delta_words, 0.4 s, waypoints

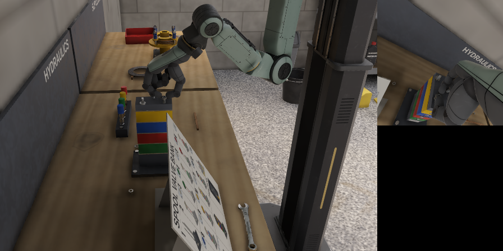R -73 479 992, 0 100 0, -98 0 19, 3, tips 22 39 129, 24 69 131, 8 54 76, -14 51 67. Base. Camera 733, 0 50 87, 100 -1 0

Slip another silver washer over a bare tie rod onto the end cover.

R down 3 close 3t501506497i501494497m500500501r500500500 B500500500
